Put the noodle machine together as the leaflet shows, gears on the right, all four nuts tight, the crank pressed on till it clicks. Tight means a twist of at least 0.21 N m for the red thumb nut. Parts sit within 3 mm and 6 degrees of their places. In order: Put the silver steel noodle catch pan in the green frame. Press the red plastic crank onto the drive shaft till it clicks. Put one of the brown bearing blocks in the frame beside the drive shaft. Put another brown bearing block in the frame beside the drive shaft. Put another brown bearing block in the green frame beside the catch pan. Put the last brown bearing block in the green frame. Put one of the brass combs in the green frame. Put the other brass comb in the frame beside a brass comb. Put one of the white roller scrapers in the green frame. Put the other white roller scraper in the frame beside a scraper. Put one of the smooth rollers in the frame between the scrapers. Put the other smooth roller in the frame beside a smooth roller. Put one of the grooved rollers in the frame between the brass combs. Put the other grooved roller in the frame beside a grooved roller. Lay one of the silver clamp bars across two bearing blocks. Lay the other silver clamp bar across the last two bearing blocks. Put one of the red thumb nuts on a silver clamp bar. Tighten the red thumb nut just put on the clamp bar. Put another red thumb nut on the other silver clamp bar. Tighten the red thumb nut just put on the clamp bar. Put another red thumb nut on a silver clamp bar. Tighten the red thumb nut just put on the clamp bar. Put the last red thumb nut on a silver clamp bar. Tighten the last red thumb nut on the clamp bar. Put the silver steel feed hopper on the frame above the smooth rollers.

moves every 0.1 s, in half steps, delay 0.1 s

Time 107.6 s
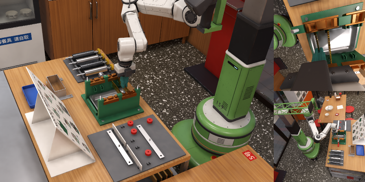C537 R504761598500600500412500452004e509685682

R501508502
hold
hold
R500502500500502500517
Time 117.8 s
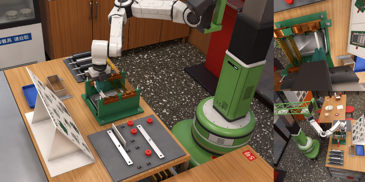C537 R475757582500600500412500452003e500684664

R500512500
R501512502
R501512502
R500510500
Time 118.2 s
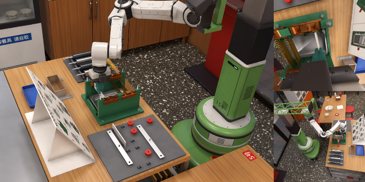C537 R475759582500600500412500452003e500686663

R500510500
R500510500
R500510500
hold
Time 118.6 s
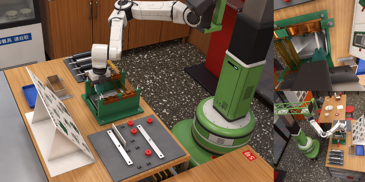C537 R475762582500600500412500452003e500687663

hold
hold
R501500502500500500517
hold
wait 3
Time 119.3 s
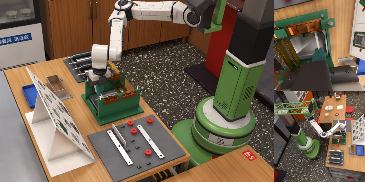C537 R475762582500600500412500452003e500688663

hold
hold
hold
R500490500
R500474500
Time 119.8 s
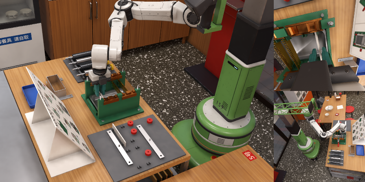C537 R475762583500600500412500452020e500688663

R503450496e495466498
R504426491e494450501
R516418469
R532428439
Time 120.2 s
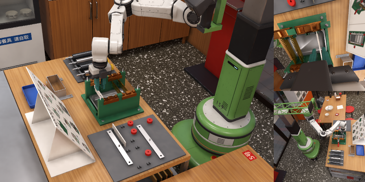C537 R476751581500600500412500453020e499681663

R545446412
R554468398500498500500e479486414
R556484395e481488402
R557498392
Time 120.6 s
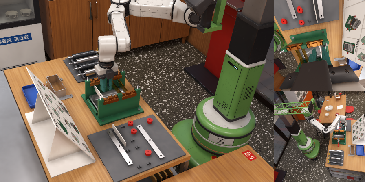C537 R485741562500600500412500452020e495676650

R555510393
R554524396
R549544407e506526407
R540566425
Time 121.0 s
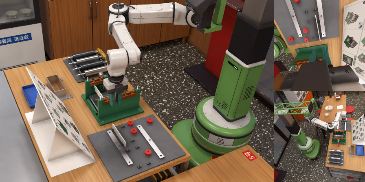C537 R496744540500600500412500452020e493678629

R527574448
R515574472
R506560490
R501542497
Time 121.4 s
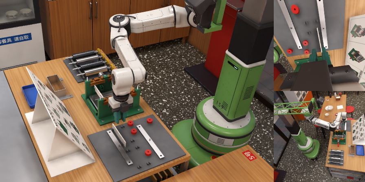C537 R502759531500600501412500452020e496687616

R500526500
R499516503e500502500
R498508501
R500502500
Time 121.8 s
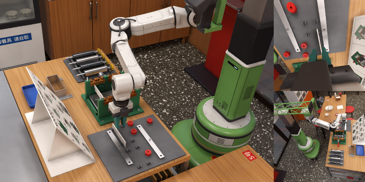C537 R502765531500600500412500452020e497690615

hold
hold
hold
R498516496500502500500
R495532496
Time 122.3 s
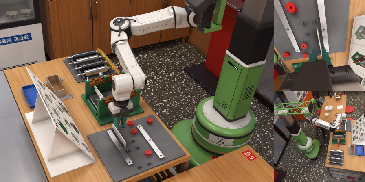C537 R502765531500600500412500452020e496690615

R498544496
R500546500
R500540500
R500530500
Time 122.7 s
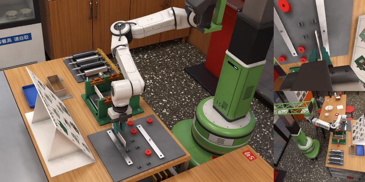C537 R501773530500600500412500453020e498695614

R500514500
hold
hold
R500500500500500500480
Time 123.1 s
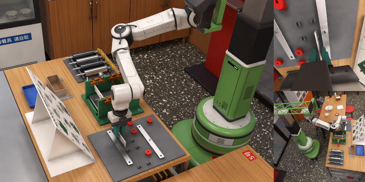C537 R501777530500600500412500452020e499698613

hold
hold
hold
hold
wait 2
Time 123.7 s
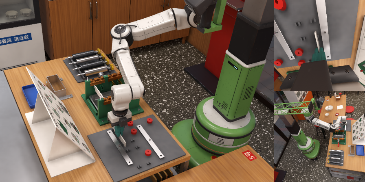C537 R501777530500600500412500452004e499698613

hold
R500496500
R500480500
R500460500e492472506
R501430502e488456506
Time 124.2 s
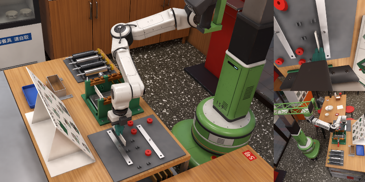C537 R501775530500600500412500452003e498697614

R498404505e485444514
R496386518e483438524
R491382534e483434538
R482392557e485436562
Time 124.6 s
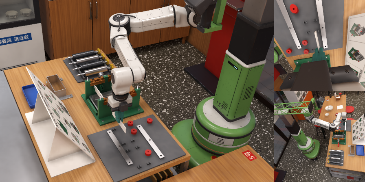C537 R500754532500600500412500452003e495686617

R475408578e488448582
R468436600e494458602
R464460613
R461482621500500500500
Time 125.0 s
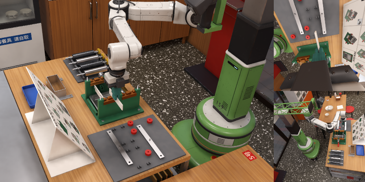C537 R495737550500600500412499452003e493675633

R460498624
R460514619e525500611
R464526610
R473538588
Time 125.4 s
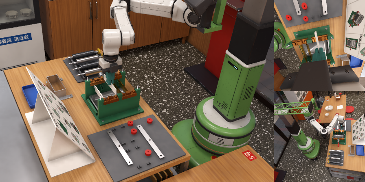C537 R487738575500600499412499452003e497674658

R480546562
R489542535
R495534516
R499524503
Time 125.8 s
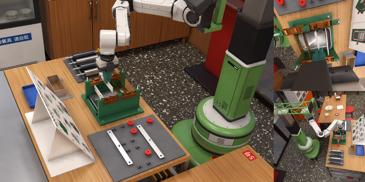C537 R483747586500600500412500452003e502679670

R500514500
R500504500
hold
R500500500
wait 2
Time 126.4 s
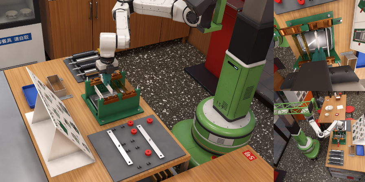C537 R483750587500600500412499452003e502681670

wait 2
R502502499
R502504499
R500508500
R500510500
R500510500
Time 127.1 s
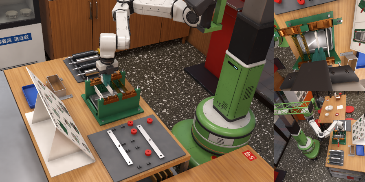C537 R483750587500600500412499452003e502682670

R501510502
R501510502
R500510500
R500510500
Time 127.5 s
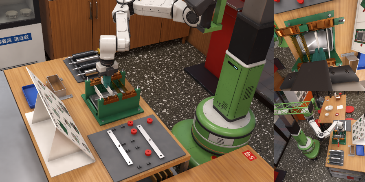C537 R483753587500600500412500452003e502683670

R500510500
R500510500
R500510500
R502510499
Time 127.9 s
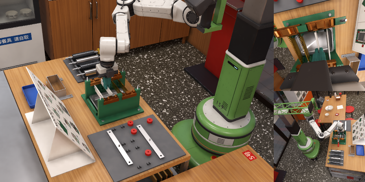C537 R483755587500600500412499452003e502685670

R502510499
R500510500e498498496
R500510500
R500510500
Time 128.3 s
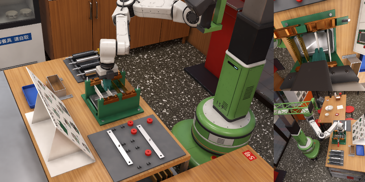C537 R483758587500600500412500452003e502685670

R502512499
R500510500
R500510500
R500510500
